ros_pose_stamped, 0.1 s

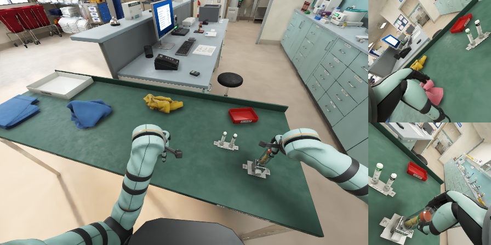R 417 -317 165, 0 0 -100, 89 -46 0, 31, tips 13 18 105, 18 62 106, 3 61 105. L 393 100 180, 0 0 -100, -100 0 0, 81, tips 13 10 103, 18 -89 104, 3 -89 105. Base. Camera 100 5 641, 69 5 -72, 7 -100 0
right_pose: {position: {x: 0.4170, y: -0.3165, z: 0.1652}, orientation: {x: 0.853, y: 0.521, z: 0.002, w: 0.001}}
right_gripper: {position: 0.0309}
right_thumb: {thumb_x: 0.0126, thumb_y: 0.0177, thumb_z: 0.1048}
right_index: {index_x: 0.0181, index_y: 0.0617, index_z: 0.1056}
right_middle: {middle_x: 0.0034, middle_y: 0.0607, middle_z: 0.1052}
left_pose: {position: {x: 0.3933, y: 0.1000, z: 0.1796}, orientation: {x: 0.707, y: -0.707, z: -0.002, w: 0.000}}
left_gripper: {position: 0.0806}
left_thumb: {thumb_x: 0.0128, thumb_y: 0.0103, thumb_z: 0.1033}
left_index: {index_x: 0.0178, index_y: -0.0890, index_z: 0.1043}
left_middle: {middle_x: 0.0034, middle_y: -0.0895, middle_z: 0.1053}
base: {forward: 0.0000, left: 0.0000, turn_left: 0.000}

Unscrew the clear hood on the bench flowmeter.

right_pose: {position: {x: 0.4160, y: -0.3167, z: 0.1655}, orientation: {x: 0.857, y: 0.516, z: -0.002, w: 0.000}}
right_gripper: {position: 0.0274}
right_thumb: {thumb_x: 0.0126, thumb_y: 0.0177, thumb_z: 0.1038}
right_index: {index_x: 0.0181, index_y: 0.0625, index_z: 0.1055}
right_middle: {middle_x: 0.0034, middle_y: 0.0566, middle_z: 0.1051}
left_pose: {position: {x: 0.3924, y: 0.0995, z: 0.1799}, orientation: {x: 0.707, y: -0.707, z: -0.002, w: 0.000}}
base: {forward: 0.0001, left: 0.0001, turn_left: 0.000}
